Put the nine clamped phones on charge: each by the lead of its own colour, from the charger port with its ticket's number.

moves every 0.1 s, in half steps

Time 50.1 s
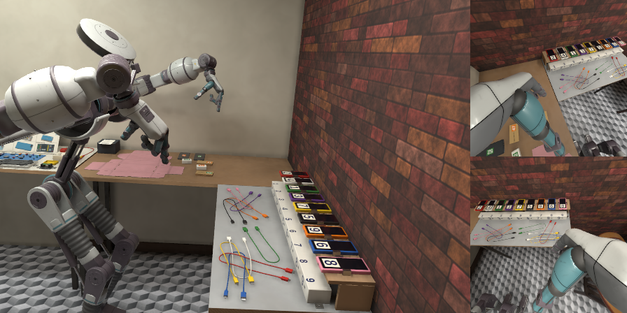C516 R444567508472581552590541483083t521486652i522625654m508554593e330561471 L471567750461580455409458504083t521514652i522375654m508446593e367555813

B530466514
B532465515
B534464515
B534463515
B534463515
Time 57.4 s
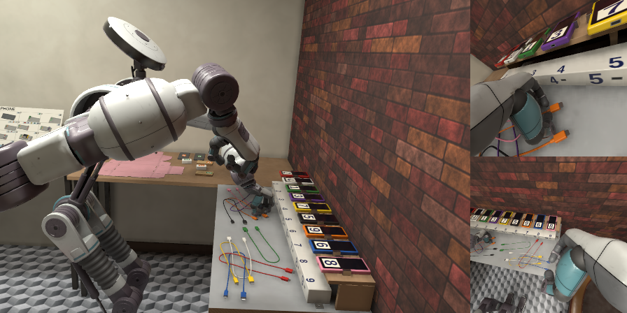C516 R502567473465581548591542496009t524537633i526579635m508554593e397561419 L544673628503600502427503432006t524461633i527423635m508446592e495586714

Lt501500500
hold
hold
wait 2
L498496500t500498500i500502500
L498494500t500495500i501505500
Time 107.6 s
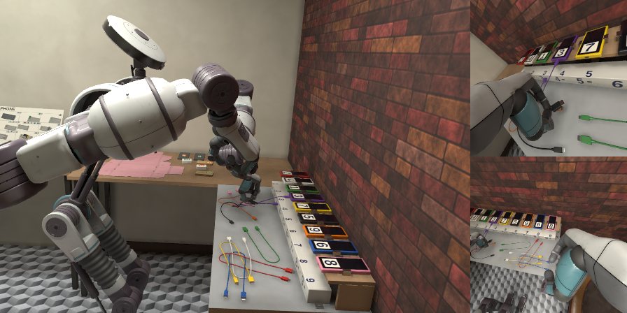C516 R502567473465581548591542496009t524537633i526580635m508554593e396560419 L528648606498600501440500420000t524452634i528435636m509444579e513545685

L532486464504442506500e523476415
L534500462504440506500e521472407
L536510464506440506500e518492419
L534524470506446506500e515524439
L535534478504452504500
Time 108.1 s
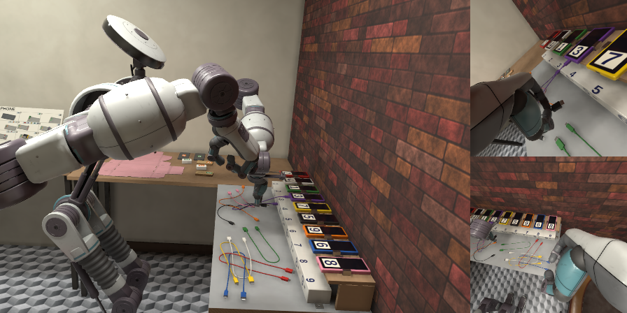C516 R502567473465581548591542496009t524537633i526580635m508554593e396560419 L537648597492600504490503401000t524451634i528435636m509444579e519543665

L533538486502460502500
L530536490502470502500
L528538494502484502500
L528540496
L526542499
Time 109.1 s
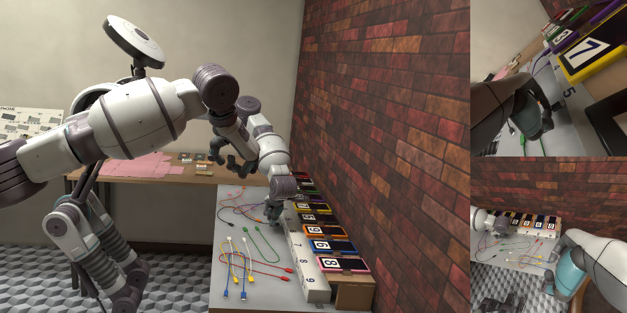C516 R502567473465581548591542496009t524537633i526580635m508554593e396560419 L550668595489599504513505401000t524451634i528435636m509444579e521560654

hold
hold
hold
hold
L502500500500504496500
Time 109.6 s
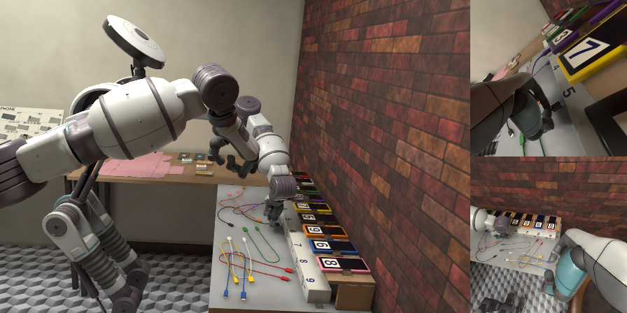C516 R502567473465581548591542496009t524537633i526580635m508554593e396560419 L551668595489599503513505401000t524451634i528435636m509444579e521560654

L504498500498510492500
L504498500498514492500
L504498502498516492500
L506498502500510494500
L506498500500504496500
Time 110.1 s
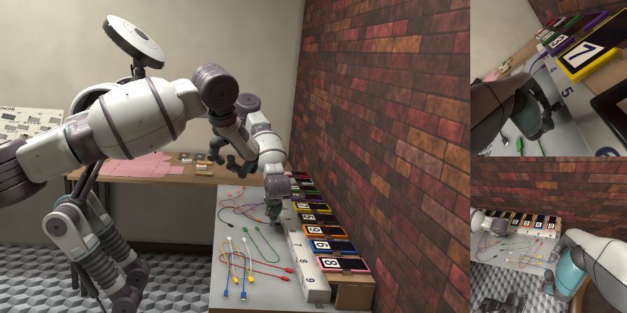C516 R502567473465581548591542496009t524537633i526580635m508554593e396560419 L552667595496600503502503400000t524451634i528435636m509444579e520557656

L508500500500502498500
L510500499
L512500499
L514500501
L518500501
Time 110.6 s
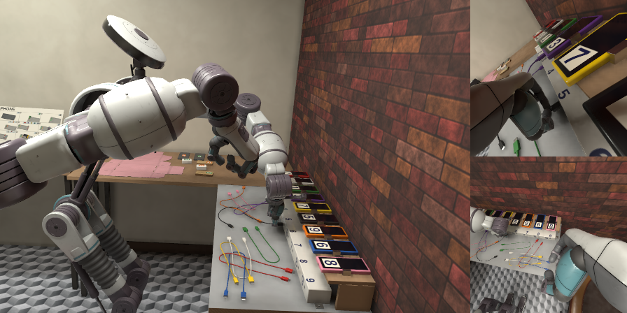C516 R502567473465581548591542496009t524537633i526580635m508554593e396560419 L554667595497600503501503400000t524451634i528435636m509444579e521557655

L522500501
L524500501
L524500501
L524500501
Li506524482
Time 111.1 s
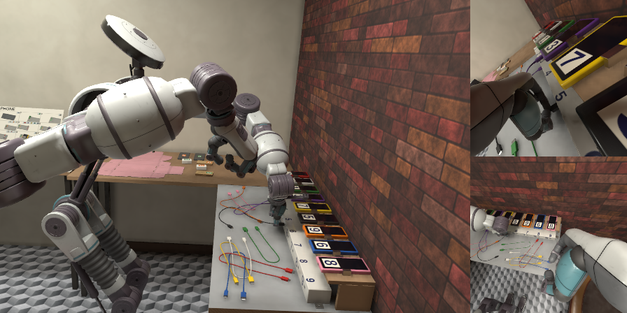C516 R501567473465581548591541496009t524537633i526580635m508554593e396560419 L556667595497600503501503400000t522451634i528435636m509444579e521558655

L522500501
hold
hold
L518500501i505523483
L512500501t505483488i504516488m500501503
L508500502t503496495i501502495m500500507
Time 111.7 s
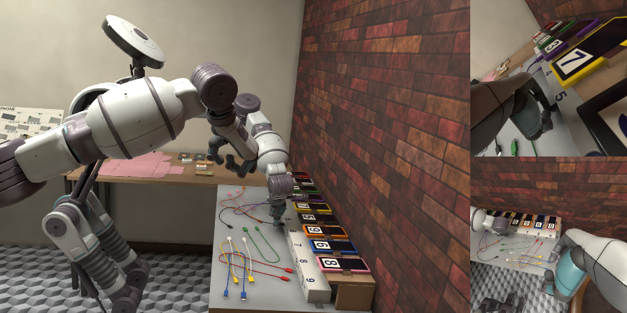C516 R502567473465581548591541496009t524537633i526580635m508554593e396560419 L556667595498600503501503400000t522451634i528435636m509445580e521558655

L504500500t502506499i499491499m500503511
L500498500t502508500i499490500m500500511
L496496500t502509500i499489501m500500507
L488494501t500505501i499494501m500500503
L484486501t500501500i500499500m500500501
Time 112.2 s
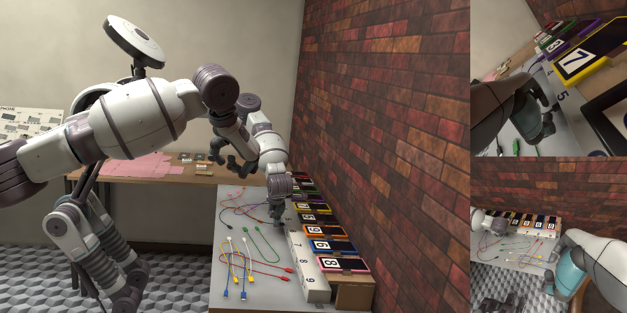C516 R502567473465581548591542496009t524537633i526580635m508554593e396560419 L555666595497600503502503400005t524460633i526423635m509446592e521557656

L478472501i500502500e499472510
L472458500
L464446498
L456440498500498502500
L452440497500486502500
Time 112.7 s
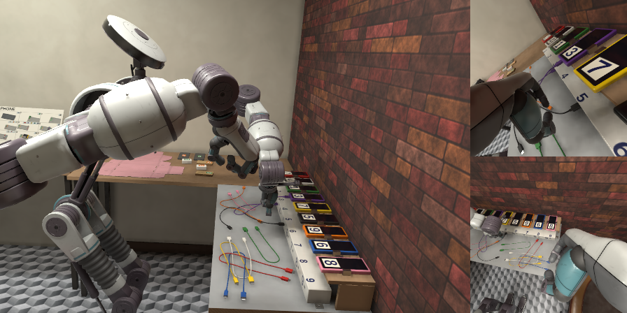C516 R502567473465581548591542496009t524537633i526580635m508554593e396560419 L545653595498600502503502400003t524459633i527425635m509446593e520548660

L451448491502472500500
L459468484502456500500
L471488482502444502500
L479500481502440502500
L481506483502440500500e503524490
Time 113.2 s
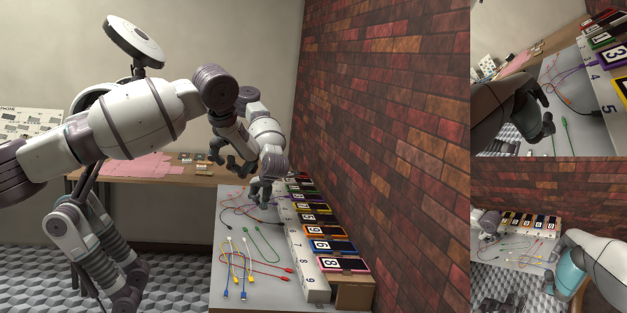C516 R502567473465581548591542496009t524537633i526580635m508554593e396560419 L536647590497600503547504412003t524459633i527425635m509446593e520549660

L483508483502440500500
L485508483500440500500
L487510483500440500500
L487510485500440500500
L487512485500440498500
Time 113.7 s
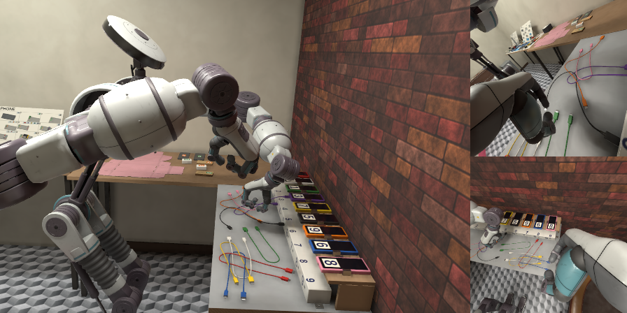C516 R502567473465581548591542496009t524537633i526580635m508554593e396560419 L532649586497600503584504445003t524459633i527425635m509446593e520555662

L487512485498440498500e496516530
L489514485498440498500
L489516489498440498500
L489520489498440498500
L491522490498440498500
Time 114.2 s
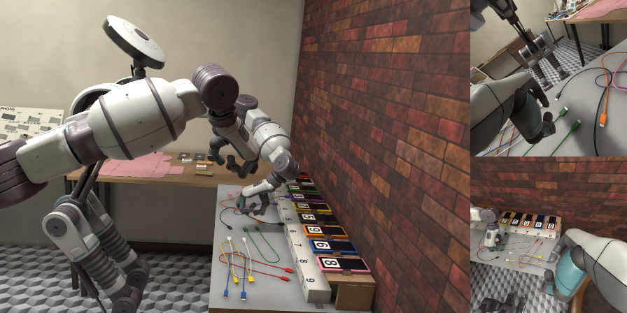C516 R502567473465581548591542496009t524537633i526580635m508554593e396560419 L529653582499600502600501498003t524459633i527425635m509446593e518560671

L491524490496442498500
L493528490496446498500
L494536492496458498500e490516533
L496544494498472498500
L498544498498486500500
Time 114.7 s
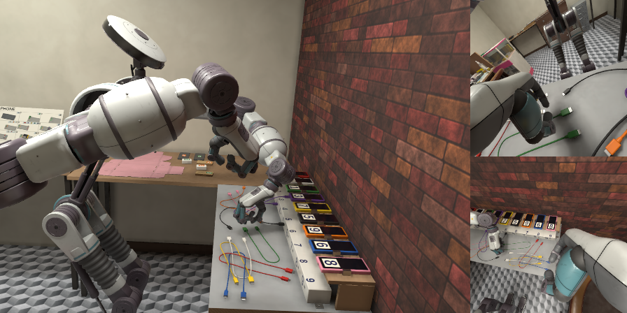C516 R502567473465581548591542496009t524537633i526580635m508554593e396560419 L527663580500600501591500541003t524459633i527425635m509446593e515564680

L500542500
L502526500
L500508500
L500498500500500498500
hold
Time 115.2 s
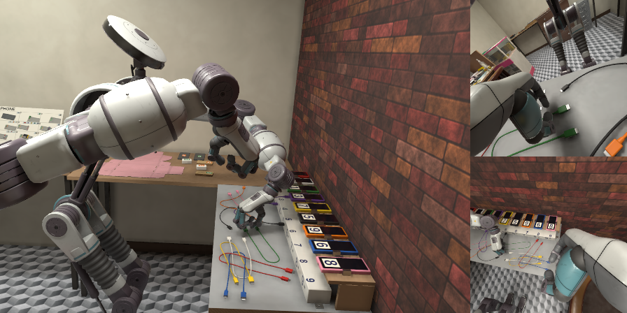C516 R502567473465581548591542496009t524537633i526580635m508554593e396560419 L527667580500600500591500541003t524459633i527425635m509446593e515568680

L498502500
L496512506
L495520512
L497522512
L496520506
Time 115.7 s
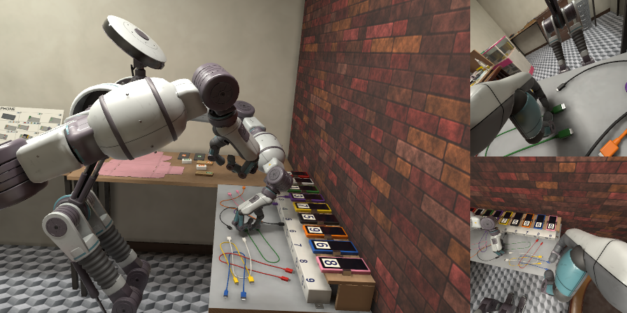C516 R502567473465581548591542496009t524537633i526580635m508554593e396560419 L526670582500600500591500541003t524459633i527425635m509446593e515569681

L498518502
L500516500
L500510500
L500504500
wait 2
L502498500t500497500i500503501
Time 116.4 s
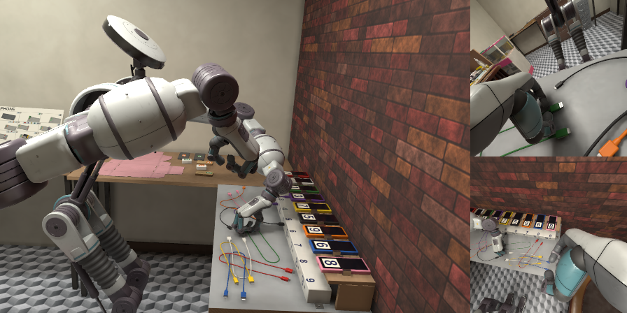C516 R502567473465581548591542496009t524537633i526580635m508554593e396560419 L526673582500600500591500541003t524459633i527425635m509446593e514571681

L502496500t500496500i500504501
Lt500496500i501505500
Lt500496500i501505500
Lt500496500i501505500
Li500505500
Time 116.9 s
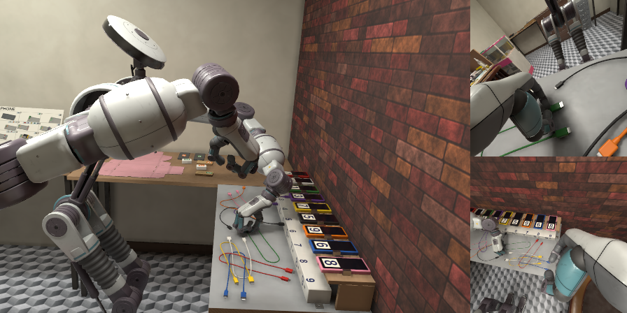C516 R502567473465581548591542496009t524537633i526580635m508554593e396560419 L526673582500600500591500541000t524454633i528432636m509446593e514571681

Lt500496500
Lt500500499i500501499
Lt501497498i501503498m500500499
Lt501496498i501505498m500500498
Li501505498m500500497
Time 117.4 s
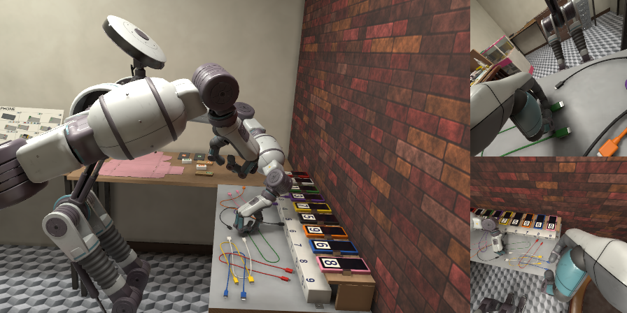C516 R502567473465581548591542496009t524537633i526580635m508554593e396560419 L526673582500600500591500541000t524453633i528434635m509446592e514571681

Lt500495498m500500497
L500498500i501505497
L500486500t501494497i501506497m500500498
L502474500t501493497
L502462502
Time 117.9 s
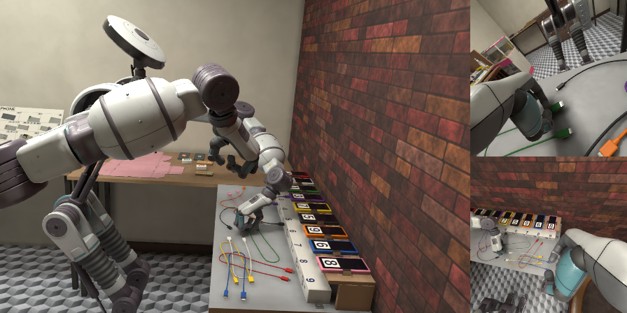C516 R502567473465581548591542496009t524537633i526580635m508554593e396560419 L527670582500600500591500541000t524452634i528435635m509446588e514569682

L500450502t501492496i501507496m500500499
L500426504500508500500
L501406514500518502500t502491495i502509495m500500498
L502408544502528504500e495444518
L504422576502536504500t502489494e490448531
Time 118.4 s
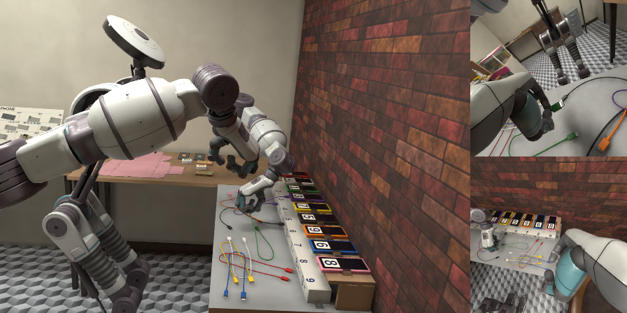C516 R502567473465581548591542496009t524537633i526580635m508554593e396560419 L527650586499600500595500530000t524452634i528435636m509446586e514558685

L508442602500544504500i501510494e484460541
L506462616500550506500
L507470622502554506500t501488493i502511493m500500499
L509474622502558506500
L507482622502560506500t502487493i503512493m500500499e478478541
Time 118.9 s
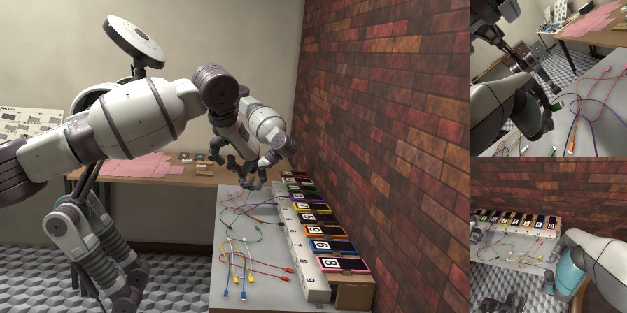C516 R502567473465581548591542496009t524537633i526580635m508554593e396560419 L528638616496600500599504484000t524452634i530435635m509446585e508550699

L507492622502562506500e476478541
L507504622502562506500t502486492i501513492m500500499e472470544
L509514622502560504500e472456538
L507526622500560504500t504484491i503514491e466468546
L507534620500562504500e463490552
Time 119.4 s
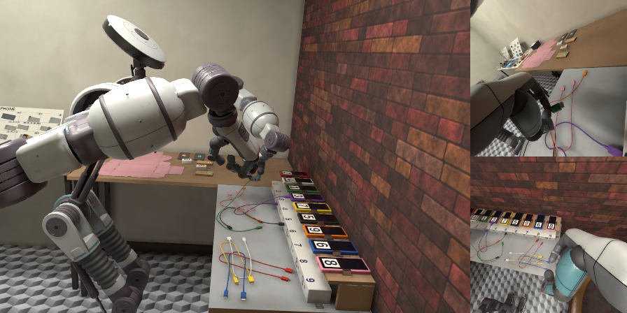C516 R502567473465581548591542496009t524537633i526580635m508554593e396560419 L530640649492600501574507433000t523452634i528436635m509446584e499542712

L507546618500560504500i503515491m500499499e459502556
L508550616498556502500t504483490i503515490
L508556614498552502500
L508560610498548502500t504481489i504516489m500500499e447526561
L507554596498540502500e451524555
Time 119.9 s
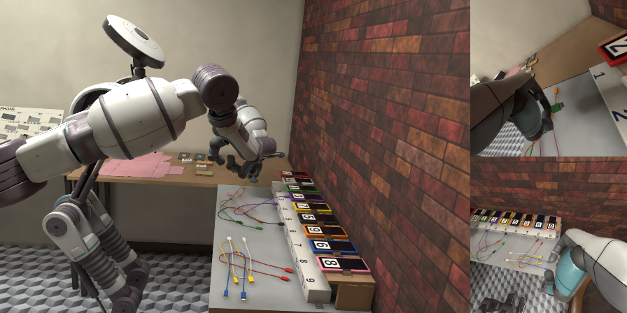C516 R502567473465581548591542496009t524537633i526580635m508554593e396560419 L532653679490599502533506406000t523452634i528436635m509445583e487545728

L509546582498530500500
L514538563500522500500t504480488i504518488m500500499
L521528547500516498500
L526528535t504479487i504518487m500500498
L534524528500504500500
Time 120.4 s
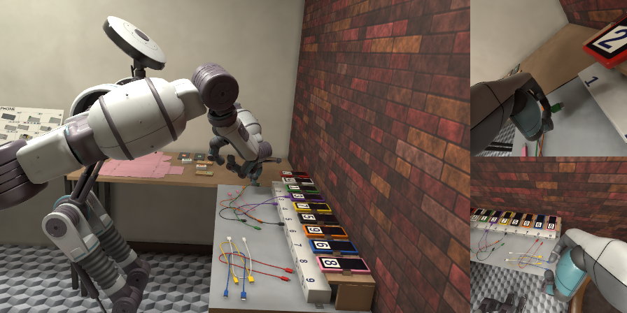C516 R502567473465581548591542496009t524537633i526580635m508554593e396560419 L535662695489599503515504401000t523452634i528436636m509445582e480549735

L541522520t505478486i505519486
L543520512502502498500
L542516506t505477486i505520485
L536512502e521502479
L522506501t505476485i505521485m500499499
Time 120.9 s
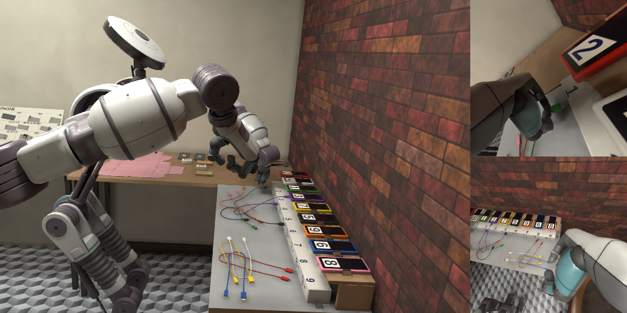C516 R502567473465581548591542496009t524537633i526580635m508554593e396560419 L547668698489599503513505401000t523452634i528436636m509445581e485551730

hold
Lt505475484i505522483
hold
hold
hold
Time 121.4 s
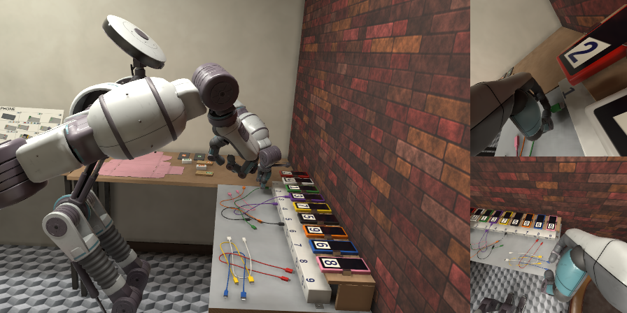C516 R502567473465581548591542496009t524537633i526580635m508554593e396560419 L548668699490599504513505401000t523451634i528435636m509444580e485551730

hold
hold
hold
hold
hold
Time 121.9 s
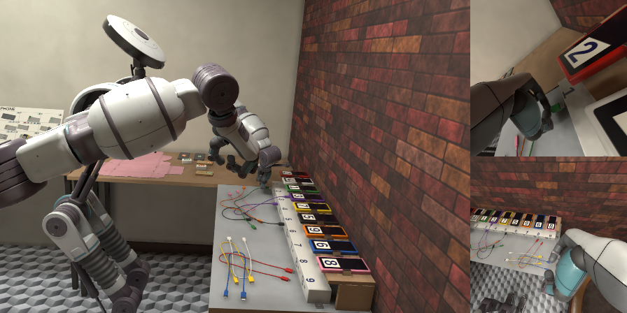C516 R502567473465581548591542496009t524537633i526580635m508554593e396560419 L548668699490599504513505401000t523451634i528435636m509444580e485551730

L502500500494496502500
L506498502488494507500
L508498504484492509500
L506498504482490507500
L506498504486492505500
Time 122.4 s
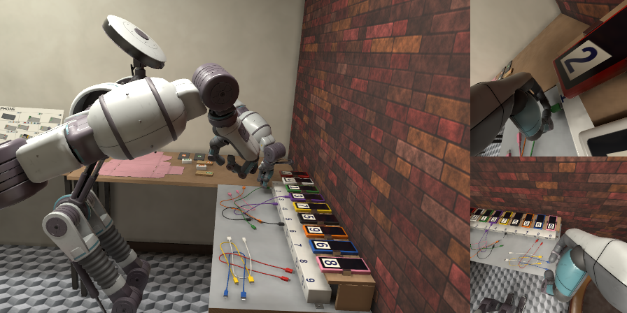C516 R502567473465581548591542496009t524537633i526580635m508554593e396560419 L550667699485598491520494402000t523451634i528435636m509444580e484552731

L506498502492496504500
L508500500496498502500
L510500499
L512500501
L514500501
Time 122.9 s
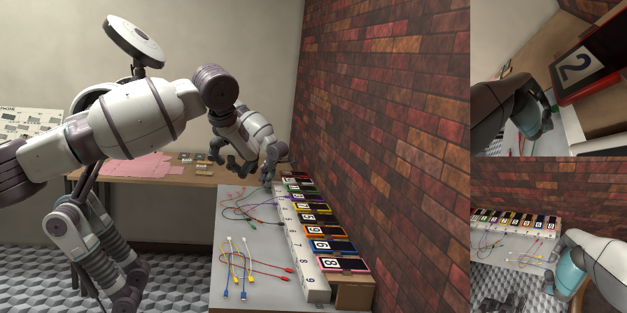C516 R502567473465581548591542496009t524537633i526580635m508554593e396560419 L552667699483598488522492403000t523451634i528435636m509444580e484553731

L516500499
L520498499
L524498501
L524498501
L524498503
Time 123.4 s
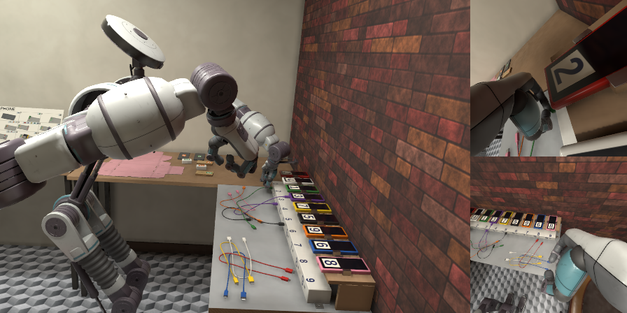C516 R502567473465581548591541496009t524537633i526580635m508554593e396560419 L554667699483598488522492403000t521451634i528435636m509444580e486553729

hold
hold
L516498501i506523482m500500499
L512498501t506483488i504516487m500501502
L510500501t504497496i501502495m500500507
L506498502t503507500i499491499m500501512
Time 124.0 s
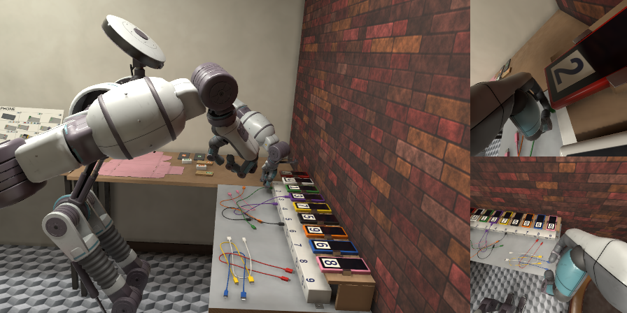C516 R502567473465581548591541496009t524537633i526580635m508554593e396560419 L554667698483598488522492403000t521451634i528434636m509445582e486553730

L502498502t504509500i499489499m500501510
L498496502t503509500i498489501
L492496500t503507500i499495501m499500502
L488490503t501503500i500500501m500500502
L480476505t500499500i500502500m500500501
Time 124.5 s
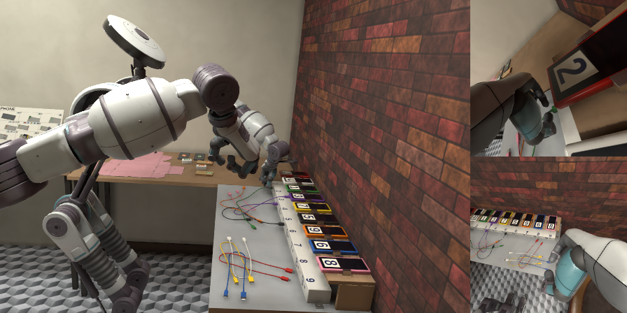C516 R502567473465581548591542496009t524537633i526580635m508554593e396560419 L553666699483598488522492403006t525461633i526423636m508446592e484552731

L472462506t499498500m500500501
L466452504e469470526
L460444500e467466526
L451434491
L449430479500504500500
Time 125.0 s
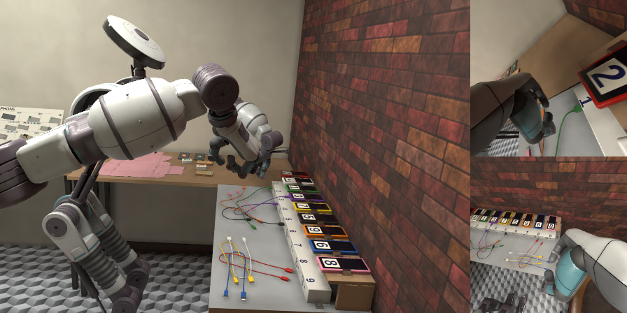C516 R502567473465581548591542496009t524537633i526580635m508554593e396560419 L544654699484598488522492403004t524459633i526425635m509446593e475545738

L459450446500512498500
L473480415500520496500
L484500399500526496500e538490468
L490506394500530494500e546486459
L492504396500532492500
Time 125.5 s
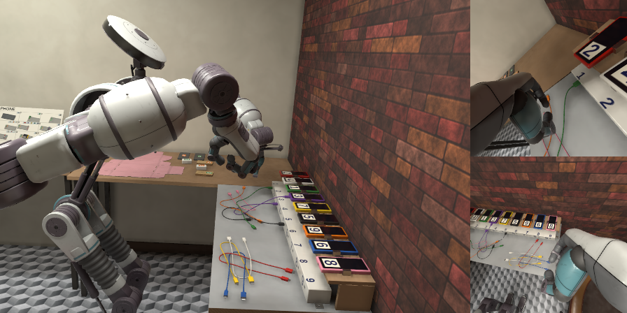C516 R502567473465581548591542496009t524537633i526580635m508554593e396560419 L536646677487599491502491400004t524459633i526425635m509446593e479541734

L490506400500534492500
L489506406500534492500
L491506410500534492500
L493504410500534492500e541494454
L493504410500534492500e541492452
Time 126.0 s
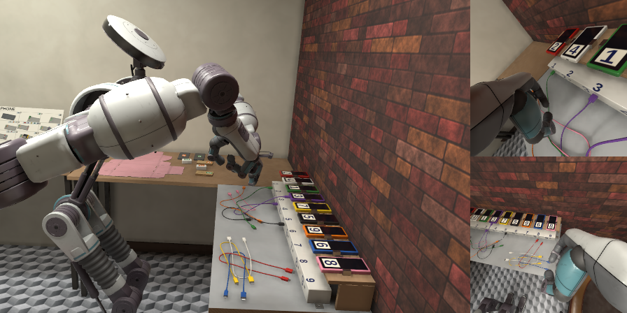C516 R502567473465581548591542496009t524537633i526580635m508554593e396560419 L534648652492600496469493405004t524459633i526425635m509446593e491541722

L491504410502534492500e543496446
L491506412502536492500e543502440
L491506408502536492500e543500440
L489508406502534494500e544502431
L491506402502534494500e544500423
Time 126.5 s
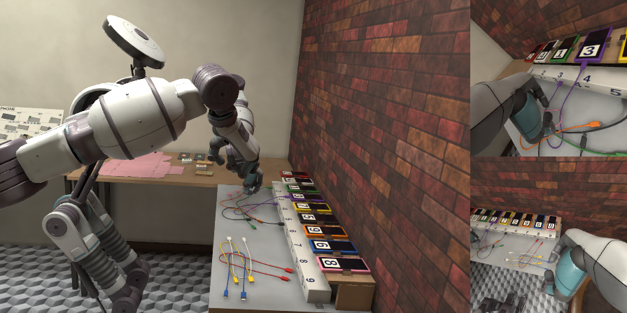C516 R502567473465581548591542496009t524537633i526580635m508554593e396560419 L532649630498600499442498418004t524459633i526425635m509446593e504540705

L492504400502532494500
L493508410502526496500
L494514428502520498500
L495524444500516498500
L496538458500512498500
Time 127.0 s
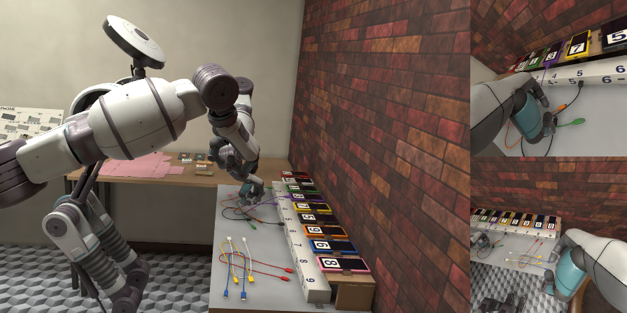C516 R502567473465581548591542496009t524537633i526580635m508554593e396560419 L530653605502600502423503436004t524459633i526425635m509446593e513543686

L497550474500508498500
L499556484
L500552494
L500540500
L500522502
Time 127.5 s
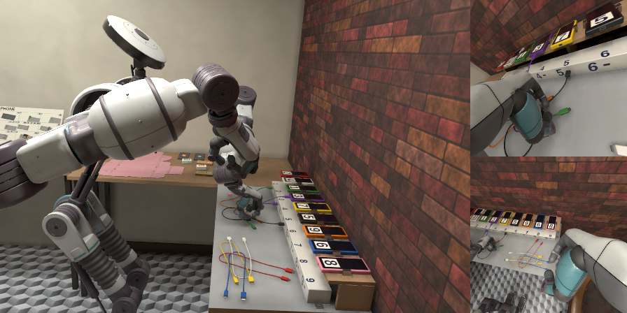C516 R502567473465581548591542496009t524537633i526580635m508554593e396560419 L530666601502600502421503439004t524459633i526425635m509446593e516552680

hold
hold
hold
L504512492
L507522486e507510480
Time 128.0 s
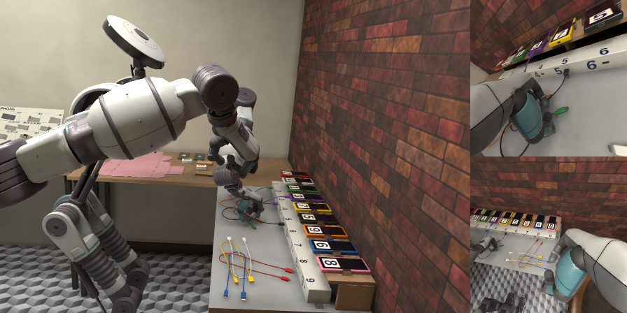C516 R502567473465581548591542496009t524537633i526580635m508554593e396560419 L530668600503600502421503439004t524459633i526425635m509446593e516554679

L505524488
L504518492
L502518498
L500518502
L500512502
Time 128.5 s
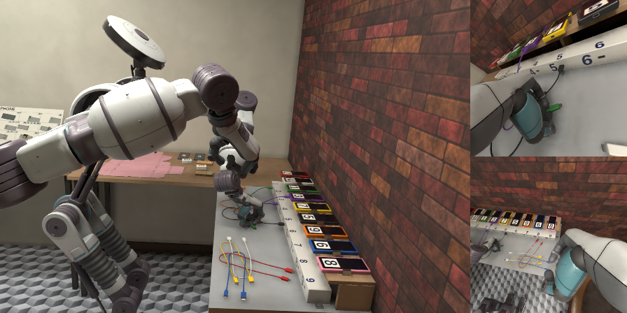C516 R502567473465581548591542496009t524537633i526580635m508554593e396560419 L531673599503600502421503439004t524459633i527425635m509446593e517557676

L500504500
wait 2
L500498500t500498500i500503500
L500494498t500496500i501504500
Li501505500
Lt500496500i501505500
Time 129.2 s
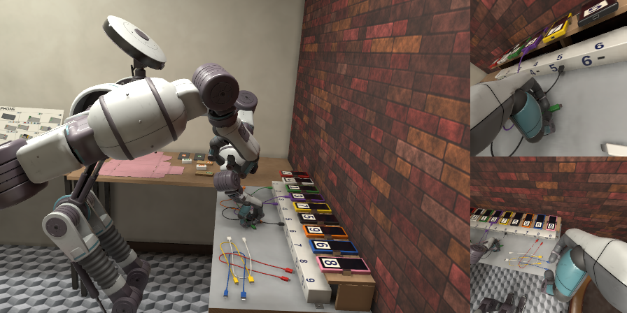C516 R502567473465581548591542496009t524537633i526580635m508554593e396560419 L531673599503600502421503439000t524456633i527428635m509446593e517557676

Lt500497500i500504500
Lt500497500i500505500
Lt500498499i500503499
Lt501492496i502509496m500500496
Lt502490495i502509495
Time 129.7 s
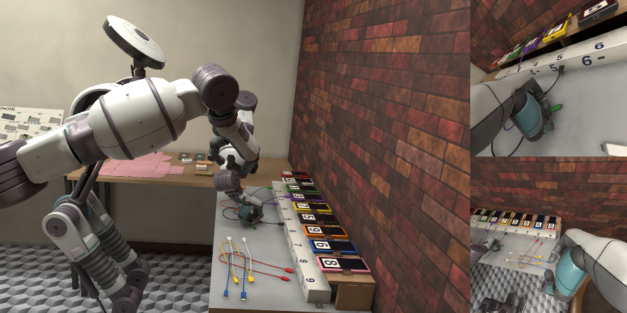C516 R502567473465581548591542496009t524537633i526580635m508554593e396560419 L531673599503600502421503439000t524453633i528433635m509446593e517557676

Lt502490495i502509495m500500496
Lt501489495i501509495m500500496
Li501510495m500500496
L500498500m500500496
L502486500t502489494m500500496
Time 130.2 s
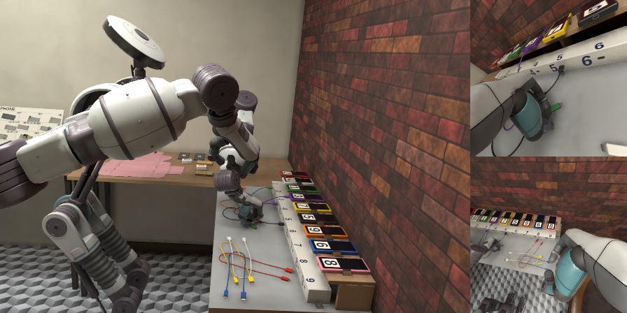C516 R502567473465581548591542496009t524537633i526580635m508554593e396560419 L531673599503600502421503439000t524452633i528434635m509445586e517557676

L502474500
L500462500t502488494i502511494m500500496
L500450500
L500426500m500499497
L500410504
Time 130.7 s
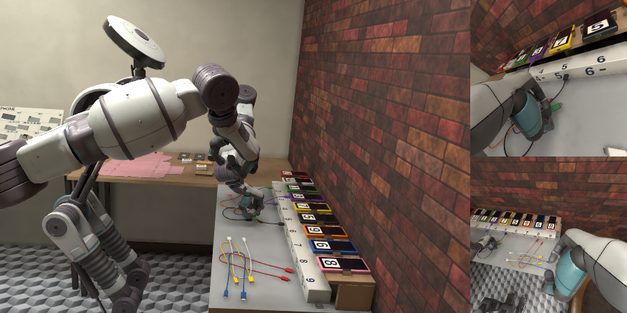C516 R502567473465581548591542496009t524537633i526580635m508554593e396560419 L531660599503600502421503439000t524452634i528435636m509445580e516549679

L503412524500496500500t502486493i503512493m500499498
L509430548500492502500t502484491i503514491e475444551
L514454565500484502500t503482489i504517489
L514472577500474504500t503481489
L514482579500466504500i504518488m500500501
